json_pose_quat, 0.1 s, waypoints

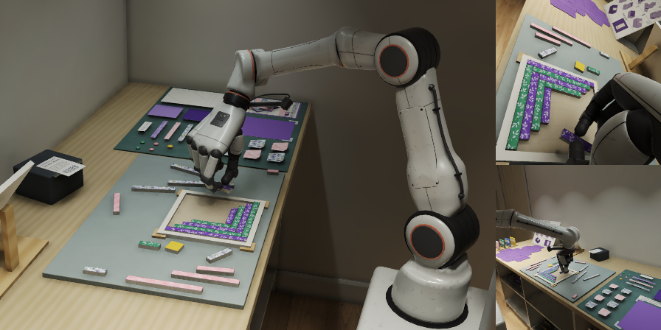R 565 -84 54, 0 -1 -100, 28 96 -1, 1, tips 24 49 155, 26 79 157, 9 64 89, -14 60 80, -31 59 73. Base. Camera 100 1226 782, 26 -86 -43, -95 -32 6
{"arm": {"position": [0.565, -0.084, 0.054], "rotation": [0.003, 0.140, 0.990, -0.006], "gripper": 0.001, "thumb": [0.024, 0.049, 0.155], "index": [0.026, 0.079, 0.157], "middle": [0.009, 0.064, 0.089], "ring": [-0.014, 0.060, 0.080], "little": [-0.031, 0.059, 0.073]}, "base": [0.000, 0.000, 0.000]}

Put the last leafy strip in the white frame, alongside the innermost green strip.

{"arm": {"position": [0.553, -0.012, 0.045], "rotation": [-0.002, -0.002, 1.000, 0.001], "gripper": 0.000, "thumb": [0.025, 0.056, 0.152], "index": [0.027, 0.073, 0.154], "middle": [0.009, 0.064, 0.088], "ring": [-0.014, 0.061, 0.079], "little": [-0.030, 0.059, 0.073]}, "base": [0.000, 0.001, 0.000]}
